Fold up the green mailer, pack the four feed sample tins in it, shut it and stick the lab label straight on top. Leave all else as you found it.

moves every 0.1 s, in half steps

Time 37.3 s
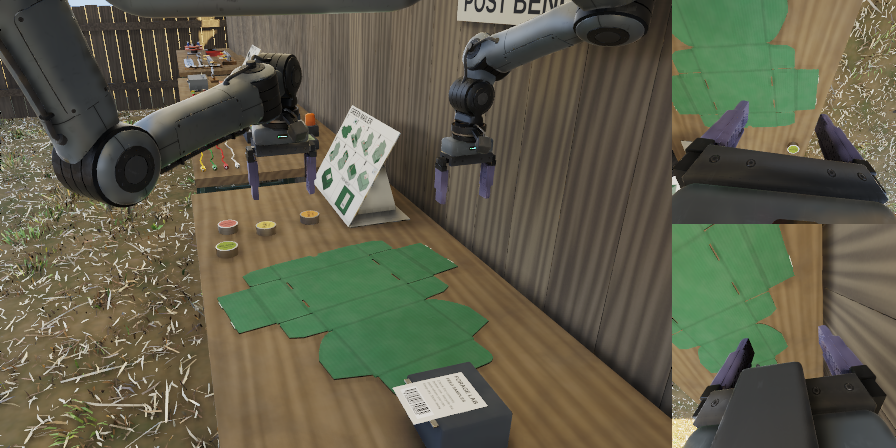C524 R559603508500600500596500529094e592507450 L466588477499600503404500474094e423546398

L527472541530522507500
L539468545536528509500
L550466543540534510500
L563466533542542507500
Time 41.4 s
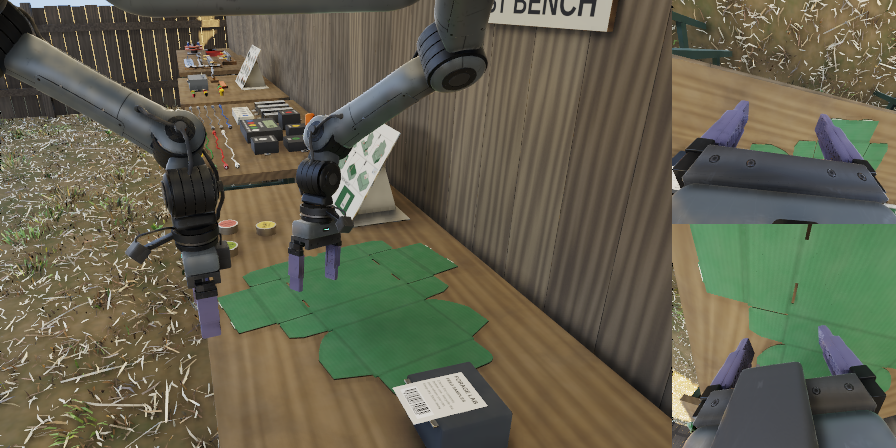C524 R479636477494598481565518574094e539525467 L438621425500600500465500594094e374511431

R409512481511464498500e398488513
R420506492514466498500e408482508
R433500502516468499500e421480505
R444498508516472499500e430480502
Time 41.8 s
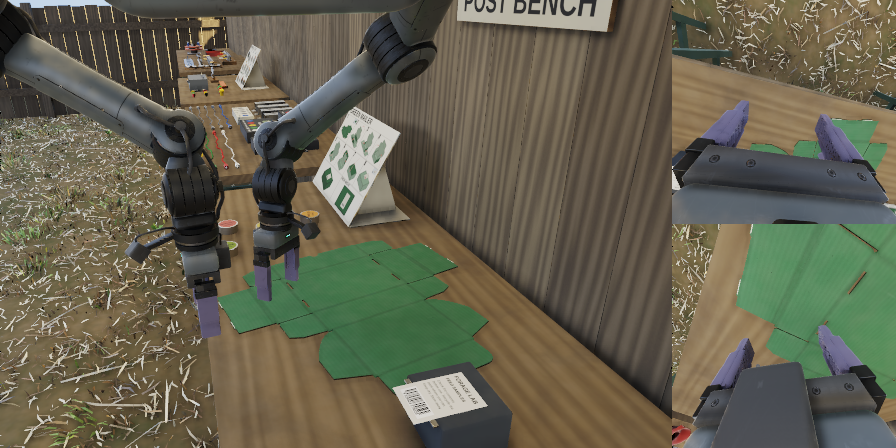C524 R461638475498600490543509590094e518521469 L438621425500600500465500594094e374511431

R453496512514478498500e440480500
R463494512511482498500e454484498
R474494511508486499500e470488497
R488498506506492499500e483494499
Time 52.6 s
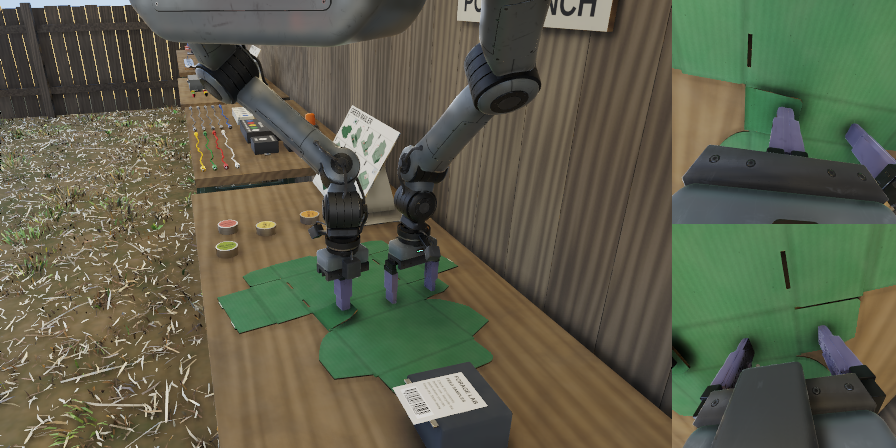C524 R531654495500600500588500548094e554531449 L493649478500600500588500548000e438534505

L459432481500500500540
L462430481500500500530
L462432481
L466438482
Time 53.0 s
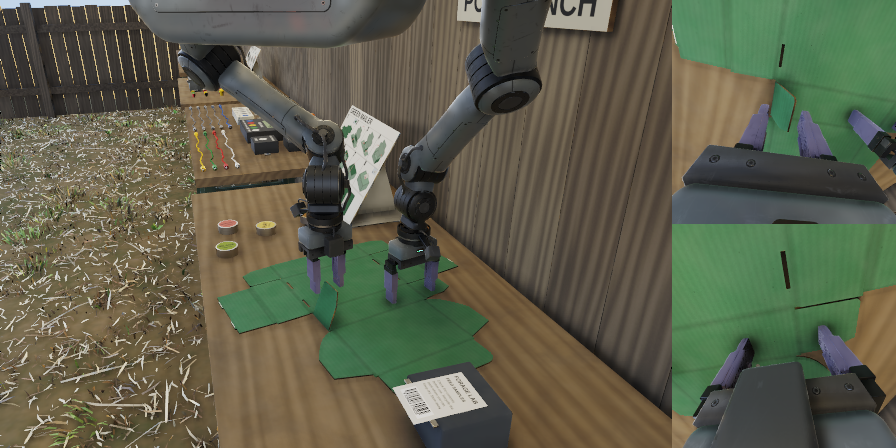C524 R531654495500600500588500548094e555531449 L485635473500600500588500548042e429529511

L478462489
hold
hold
hold
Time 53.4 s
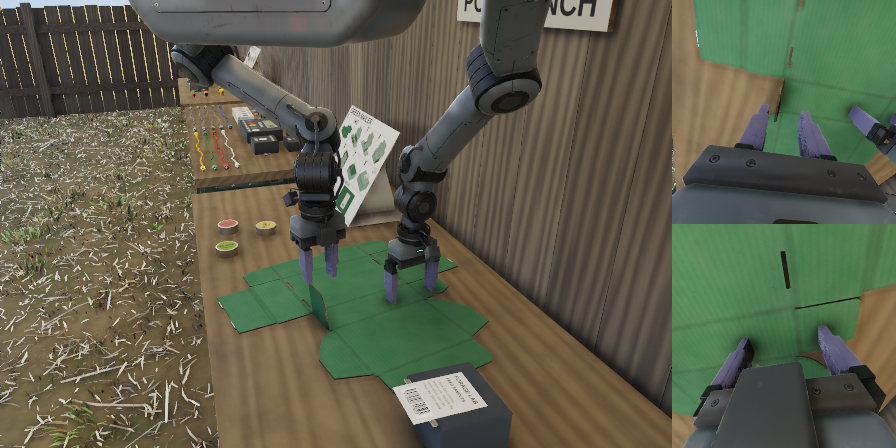C524 R531654495500600500588500548094e554531449 L482630472500600500588500548042e427528513

hold
hold
R500484500 L497524500
R500452500 L496550499500500500460
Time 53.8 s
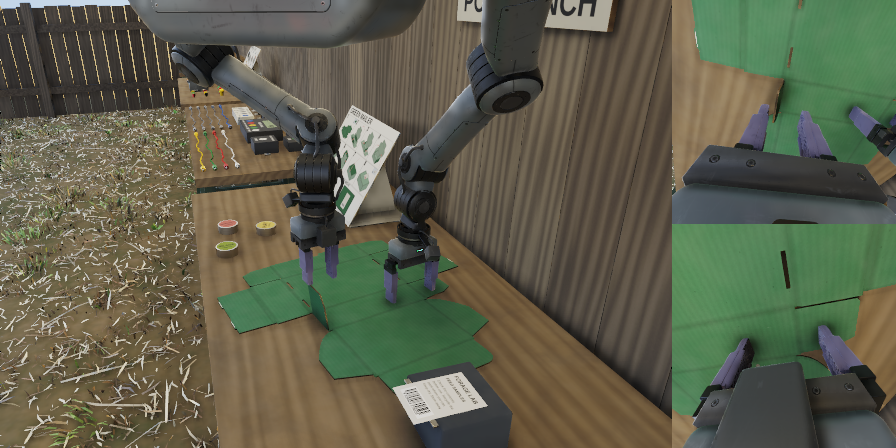C524 R531653495500600500588500548094e556530449 L482632472500600500588500548042e427528512

R502422501500500500500 L497556498500500500460
R502406507e563448513 L498548499500500500460
R500400513500496500500e552440517 L497528500
R499400517500490500500
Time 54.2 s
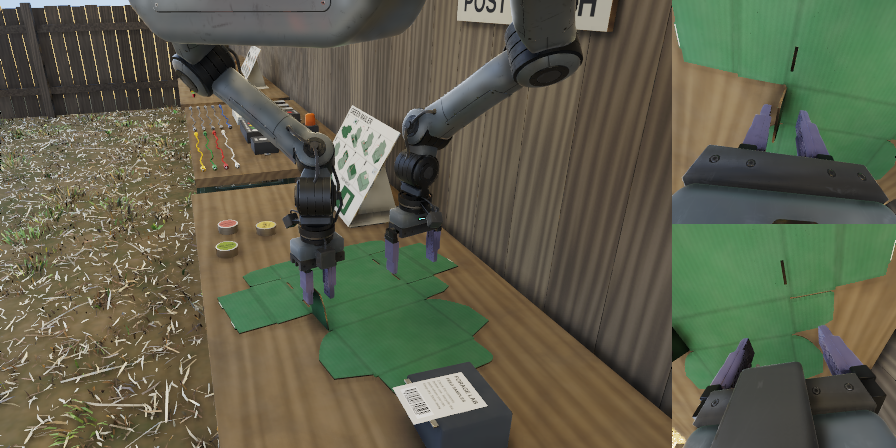C524 R531633496500600501587500549094e570519451 L481642472500600500588500548029e428532509

R499402524499484502500 L500500500500500500471
R497402530497482500500 L503502500500498500500
R499404532498482499500 L508502496500484500500
R497404533500482500500 L513502492500470500500
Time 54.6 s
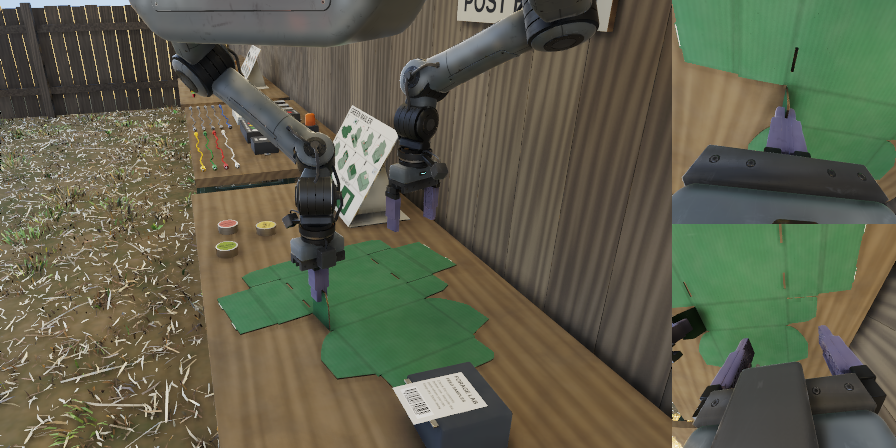C524 R531612502500600500580500560094e575508455 L482641471500600500585500552002e428532508

R499404534500482500500e506440522 L519502492500464500500e507514488
R497404533500482500500e500438523 L524502495500464500500e511514486
R497404533498484499500e497436520 L525502497500464500500e509516484
R497404533498484499500e492420524 L524502491500464500500e511518483
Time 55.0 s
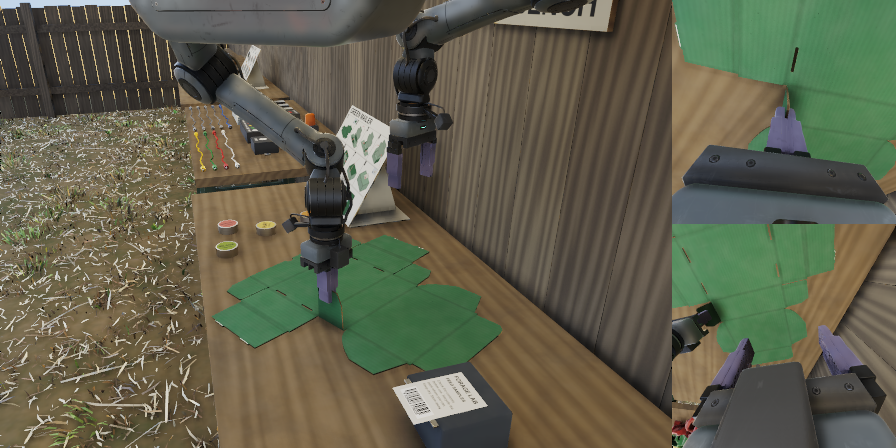C524 R530590510500600500572500570094e576494460 L486641470500600500568501573002e429535505

R497404533500482500500e486400525 L528502489500462500500e513518480
R499404534500482500500e481392521 L533502490500462500500
R499406534499482502500e475398513 L536502489503464500500
R497406533499482502500e477410507 L535502487503464500500
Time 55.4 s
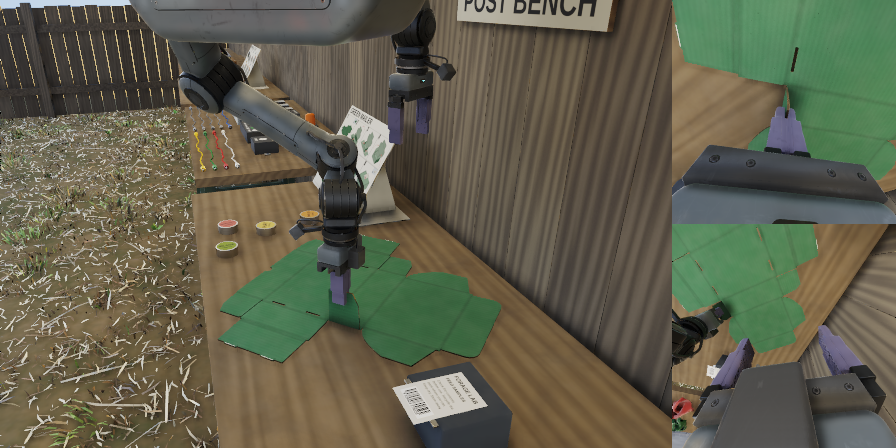C524 R530569517500600500561500579094e573472464 L493641468500600500545500589002e433539501

R500404533500482500500e478426503 L536504489500464500500
R498412529500484500500e473436502 L536504492500464500500
R498446519500490500500 L541504496500464500500
R501484506 L541504496500464500500
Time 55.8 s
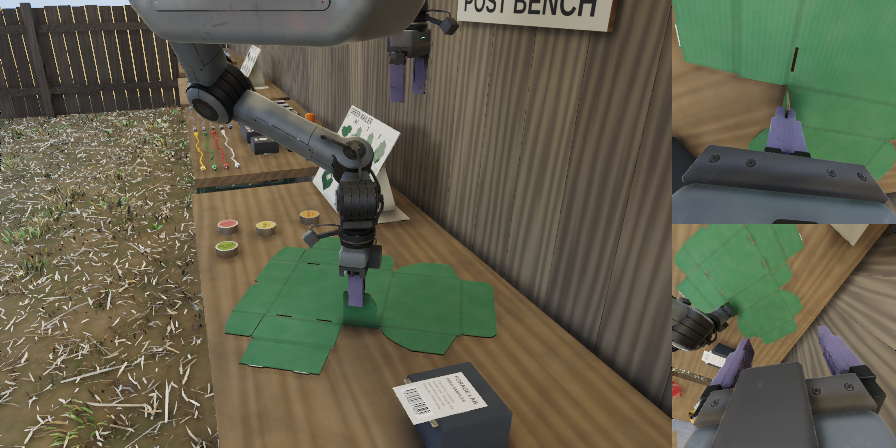C524 R529551523500600500552500585094e568458465 L501641466500600500519500598002e437543495

L538504499500464500500
L539504502502464501500
L538504506502464501500
L537504508500464500500
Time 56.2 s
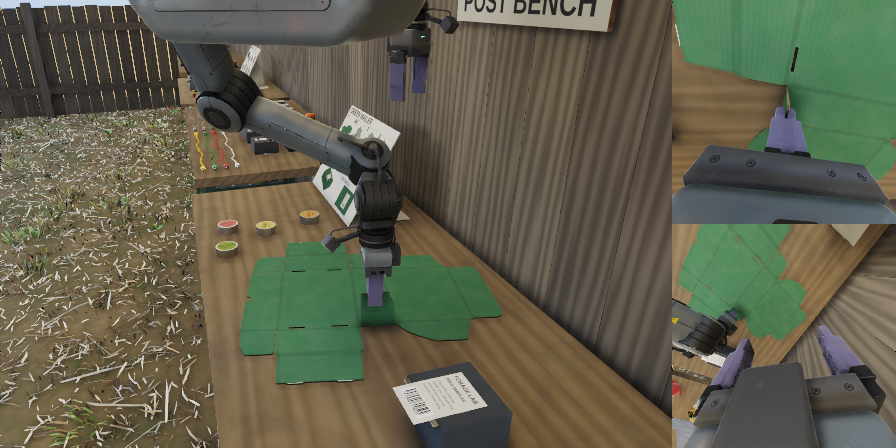C524 R530551523500600500552500585094e568458465 L510641466500600500491500600002e442546490

L536504512500464500500
L535504517502462501500
L534504518502462501500
L533504520502464501500
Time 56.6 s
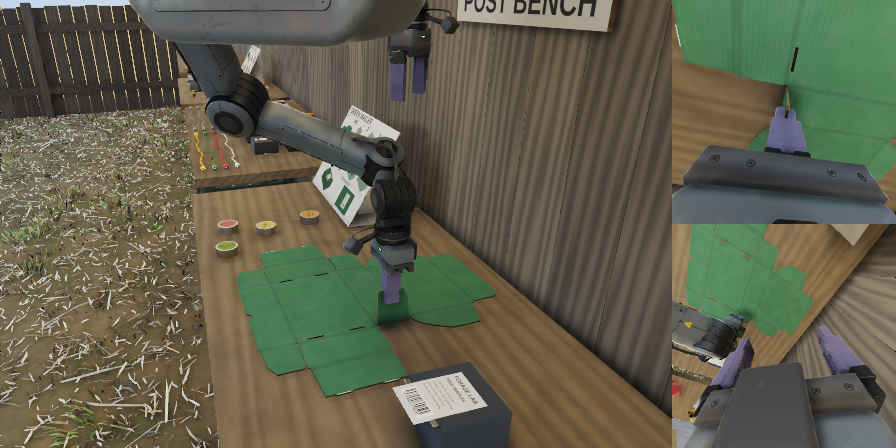C524 R530551523500600500552500585094e568458465 L518641469500600499464500593002e447547486

L532504524502464501500e527498491
L531504526500464500500e526496492
L528504529500464500500e523496493
L527504528502464501500
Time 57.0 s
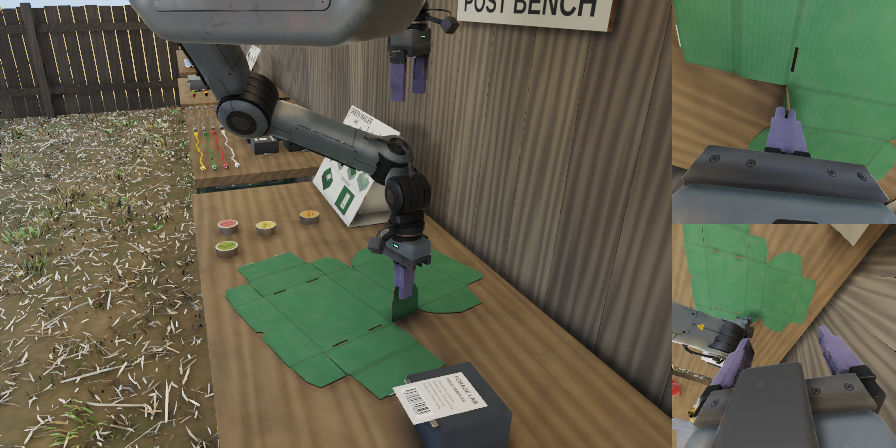C524 R530551523500600500552500585094e568458465 L525641473500600499440501580002e453547483

L524504531502462501500
L523504533500462500500
L519504537500464500500
L516504535502468501522
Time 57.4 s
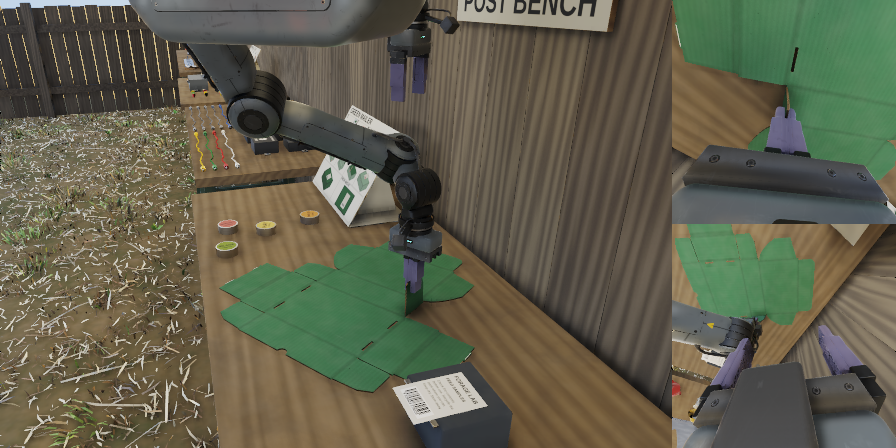C524 R530551523500600500552500585094e568458465 L530641480500600499420501560002e457546482

L507504523502478501500
hold
L498504503
hold
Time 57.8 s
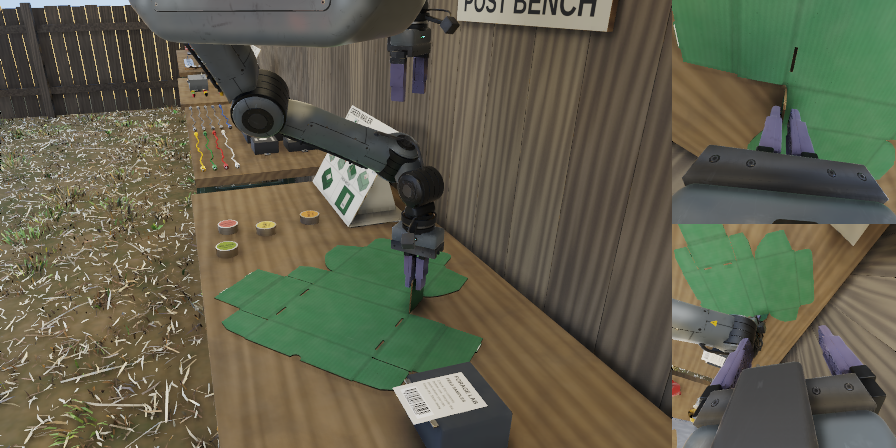C524 R530551523500600500552500585094e568458465 L531642483500600500414500552020e458546481

hold
hold
hold
L502458501
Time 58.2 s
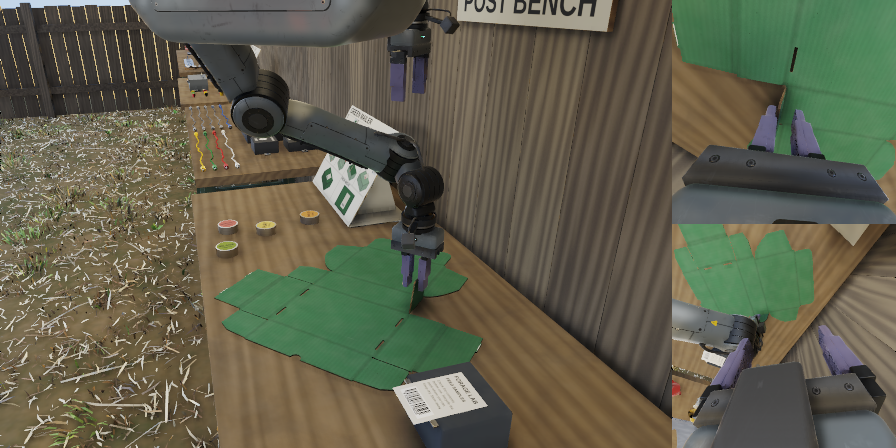C524 R530551523500600500552500585094e568458465 L531641482499600500414500552024e458546481

L495424506500500500476
L465446529e460504520
L428488551
L412508563
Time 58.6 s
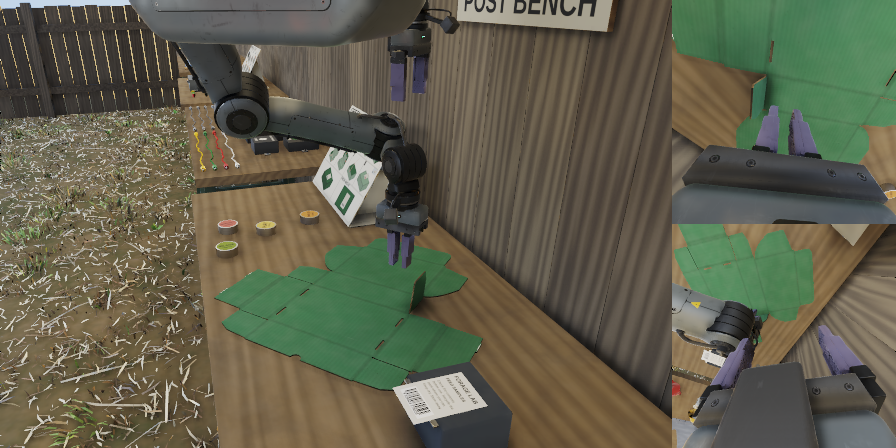C524 R530551523500600500552500585094e568458465 L521632490500600500414500552011e449547485

L415516566500502500500
L427522573
L433530578
L441538584
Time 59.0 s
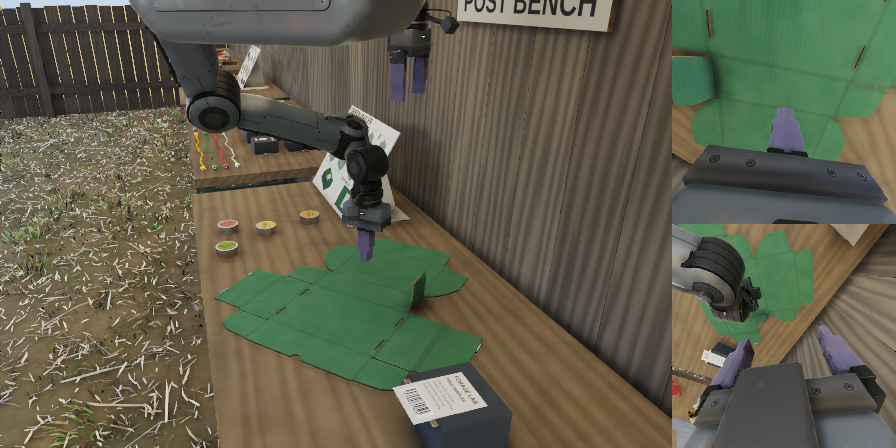C524 R530551523500600500552500585094e568458465 L505638506500600500415500552000e435546491

L447540586
L446532587e483478532
L442524586
L438514588
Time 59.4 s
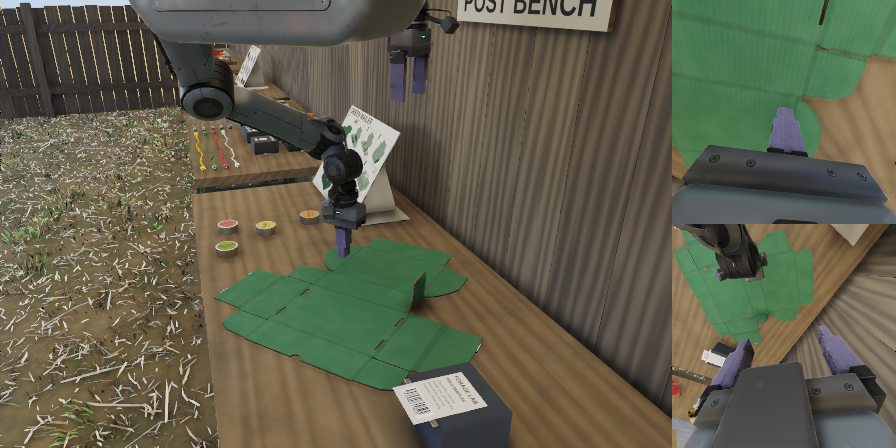C524 R530551523500600500552500585094e568458465 L493644526500600500415500552000e431542498

L441508578
L462504547
hold
hold
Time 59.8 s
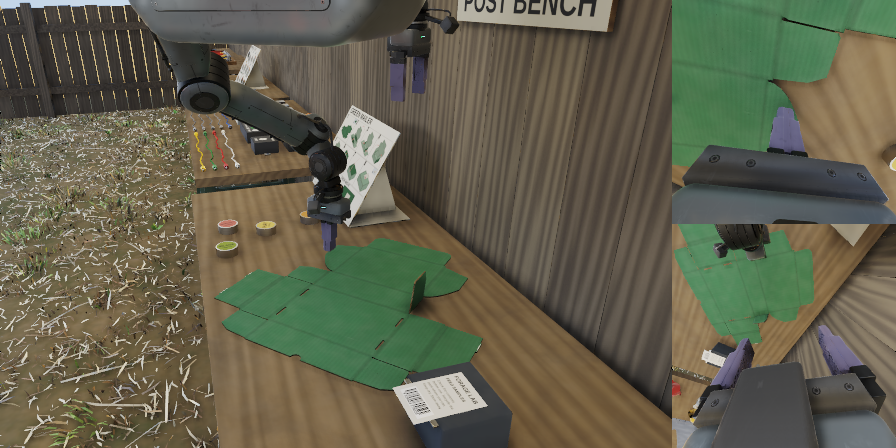C524 R530551523500600500552500585094e568458465 L486645534500600500415500552000e428539501

hold
L500500500
hold
hold
L503502500
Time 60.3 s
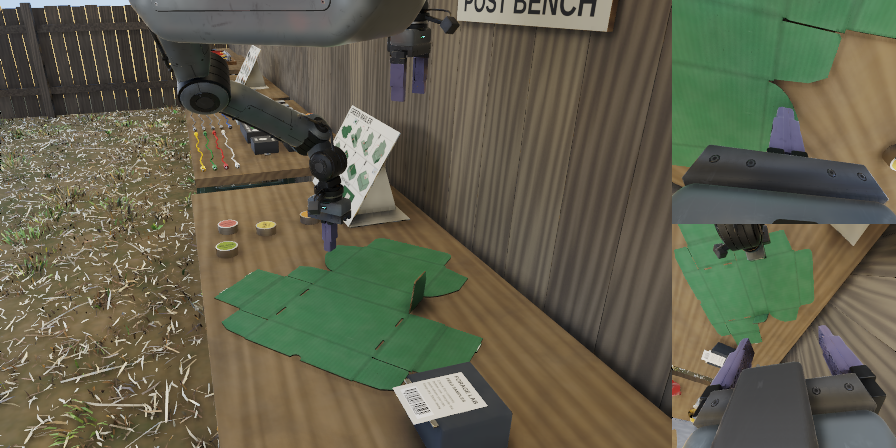C524 R530551523500600500552500585094e568458465 L486645534500600500415500552000e429539501

hold
hold
hold
B499501500
B493507500
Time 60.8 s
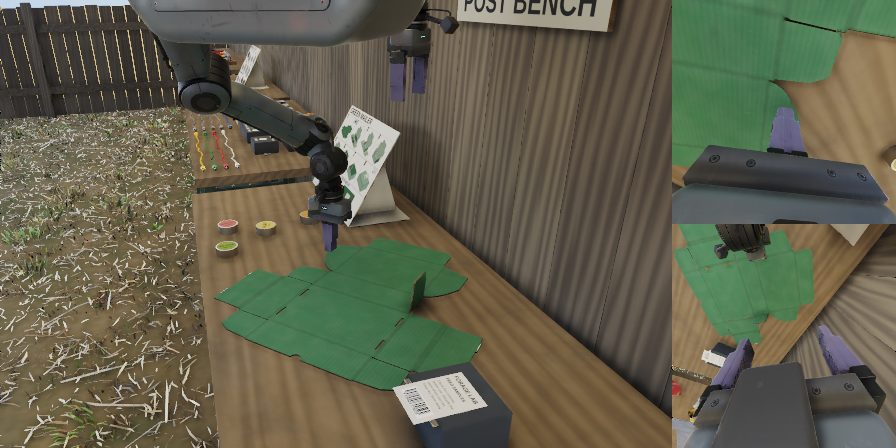C524 R529551523500600500552500585094e568458465 L486645534500600500415500552000e429539501

B482517500
B472527501
B466533501
L496500499 B466534500
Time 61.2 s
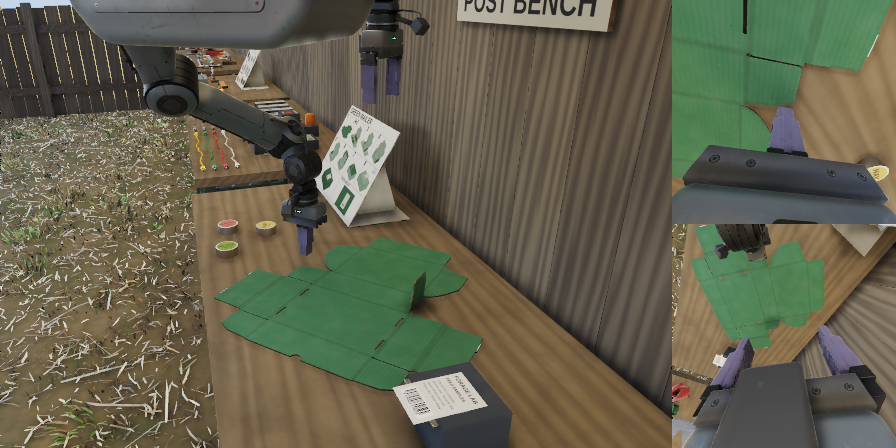C524 R512551518500600500552500585094e554458460 L469645529500600500415500552000e414539496

B471528500
B481518500
hold
hold
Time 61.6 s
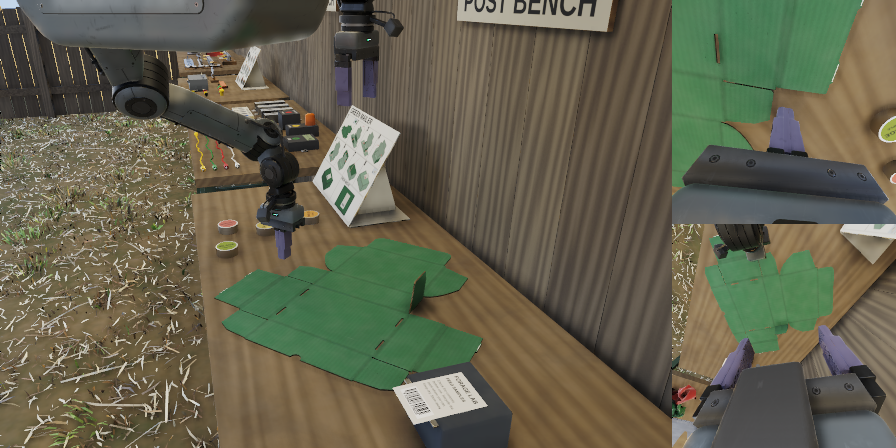C524 R503551515500600500552500585094e541458457 L460645525500600500415500552000e402539493

hold
hold
hold
hold
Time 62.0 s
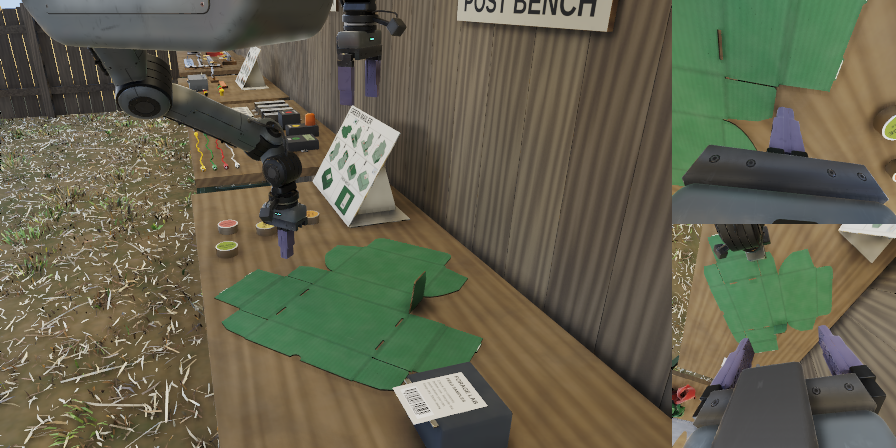C524 R504551515500600500552500585094e542458457 L461645526500600500415500552000e403539493

R505538484
R509576469 L499502502
R512592461 L500506500
R512592464 L502508501
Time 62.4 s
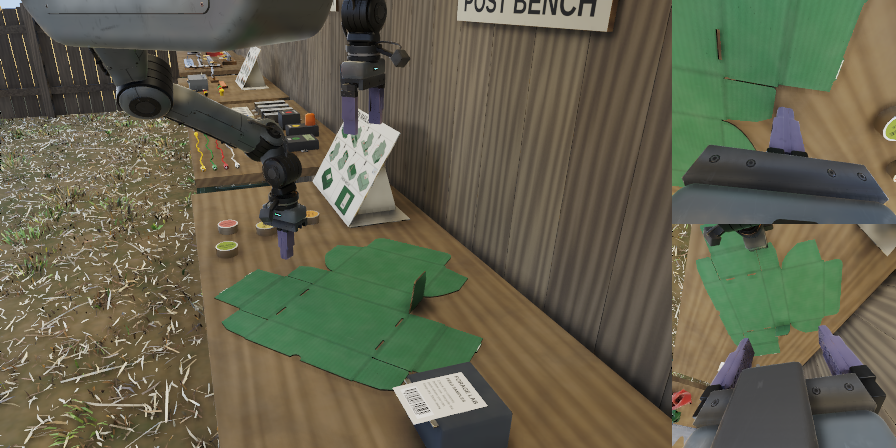C524 R506567509500600500552500585094e546466456 L460646526500600500415500552000e403539493

R512594461e519548495 L502508501
R512592461 L497508500
R512592461 L497506500
R511592463 L500506500
